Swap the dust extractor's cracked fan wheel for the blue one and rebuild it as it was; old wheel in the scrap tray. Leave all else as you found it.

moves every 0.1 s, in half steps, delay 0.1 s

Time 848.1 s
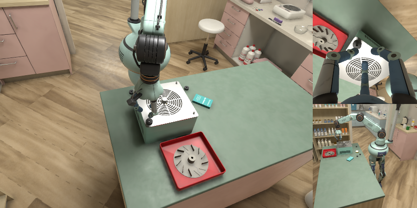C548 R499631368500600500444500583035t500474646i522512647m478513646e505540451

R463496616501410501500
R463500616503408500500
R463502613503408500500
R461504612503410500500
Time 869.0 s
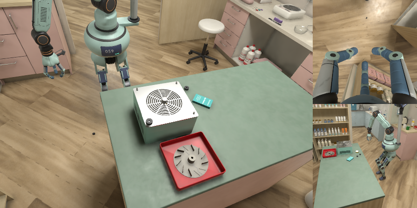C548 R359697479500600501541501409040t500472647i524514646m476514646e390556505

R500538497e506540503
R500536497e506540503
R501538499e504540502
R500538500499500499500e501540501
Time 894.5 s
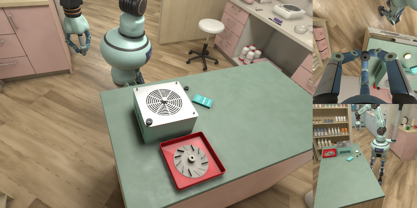C548 R438615426500600500600500507020t500482646i516509646m485509646e471511495

B531505575
B528504570
B527504566
B526504562
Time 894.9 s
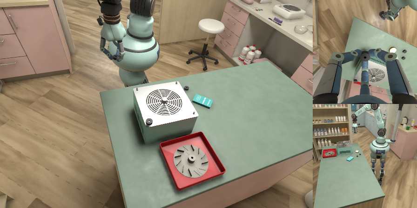C548 R473615420500600500596500528020t500482646i516509646m485509646e491511494

B523504556
B521503552
B518502546
B516502539
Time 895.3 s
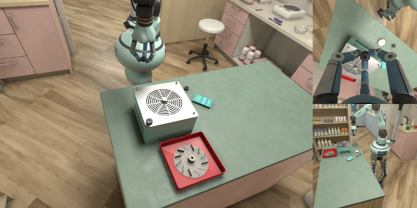C548 R500615420500600500590500543020t500482646i516509646m485509646e505511497

B514502533
B511501526
Ri486495494m514492493 B508501519
B505501513
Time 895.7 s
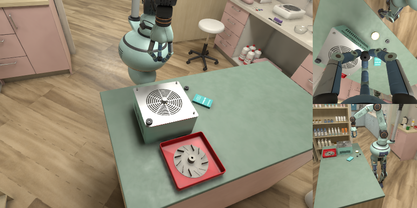C548 R514615423500600500586500550020t500482646i516509646m485509646e513511499

B502500507
Ri486493493m515492492
hold
Rt500510496m516492491
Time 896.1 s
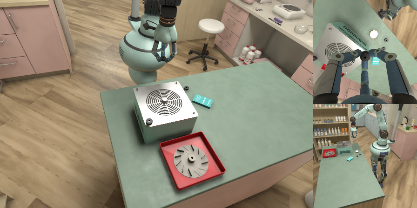C548 R515615423500600500586500551020t500482646i515509646m484509647e514511500

Ri485493492m516491491
hold
Ri485492492m516491491
Rt500511495m517491491
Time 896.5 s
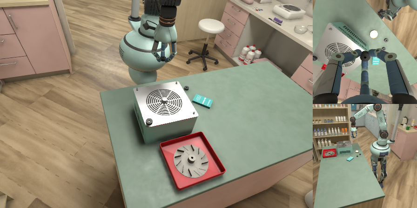C548 R516615423500600500586500551019t500482646i515509646m484508646e514511500

Ri484492492m517491490
hold
hold
R486504488500490500500
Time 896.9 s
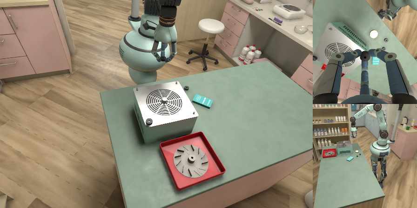C548 R516615423500600500586500551019t500482646i515509646m485508646e514511500

R469510472500476500500
R451514458500470500500
R440518449500468500500
R436518445500468500500
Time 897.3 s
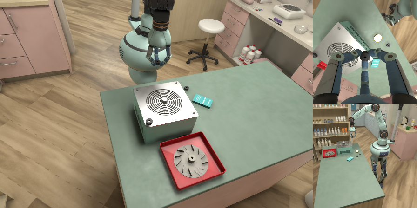C548 R506618415501600500574499568019t500482646i515509646m485508646e510514491

R437520444499468501500
R440526447499468501500
R441532451499468501500
R455540463499468501500
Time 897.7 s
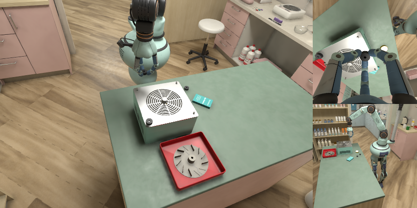C548 R493623403501600501555499584019t500482646i515509646m485508646e504521479

R475546479499468501500
R492534491499478501500
hold
R500502500
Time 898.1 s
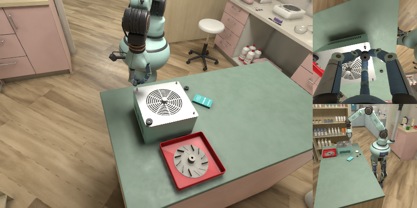C548 R489630400500600500541500591019t500482646i515509646m485508646e502524475

hold
R500500500500500500500
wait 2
R499518501
R496534501
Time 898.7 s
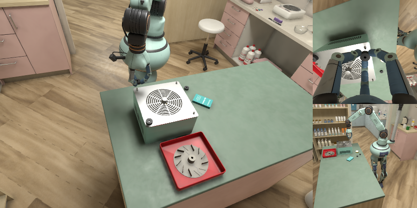C548 R489633400500600500541500591019t500482646i515509646m485508646e502524474

R497538500
R500532500
R501518501
hold
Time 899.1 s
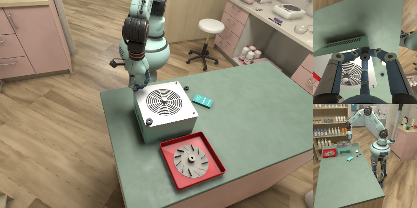C548 R489638400500600500541500591019t500482646i515509646m485508646e502527472

R500500500
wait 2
R500504500
R500508500500508500500
R500508500500548500500
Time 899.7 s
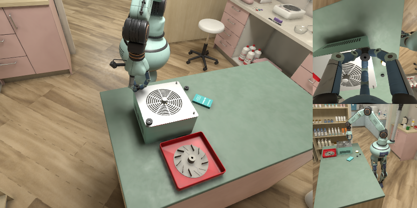C548 R489639400500600500542500591019t500482646i515509646m485508646e502527471

R499502501500594500500
R499502501500616500500
R499502501500622500500
R499502501500620500500
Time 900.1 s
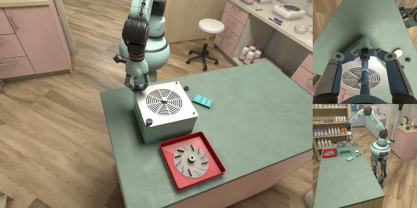C548 R489639401500600500589500545019t500483646i516508646m485509646e502527471

R500502503500622500500
R500502503500620500500
R500502503500620500500
R501502501500618500500
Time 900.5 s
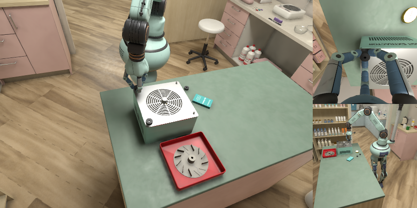C548 R489639401500600500591500458019t500483646i515508646m485509646e502527471

R501502501500622500500
R501502501500620500500
R501502501500622500500
R501502501500620500500
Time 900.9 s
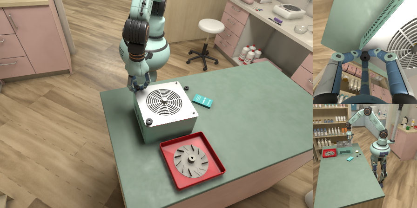C548 R489639401500600500512500401019t500483646i516508646m485509646e502527471

R501502501499620499500
R503502500499620499500t500511495i483494491
R503502500500620500500
R503502500500620500500
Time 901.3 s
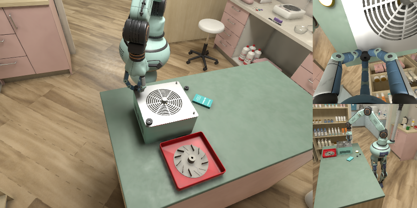C548 R489639401500600500430500429019t500483646i515509646m485510646e502527471

R503502500500618500500
R501500499500620500500
R501502499500620500500m516489491
R501502499499622499500
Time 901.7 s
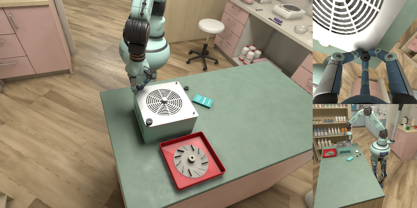C548 R489639401500600500400500499019t500483646i516509646m485510646e502527471

R500500500499620499500
R500500500500622500500
R500502500500618500500t500508497i487495494m512491494
R500502500500622500500t500503499i495498498m504497498
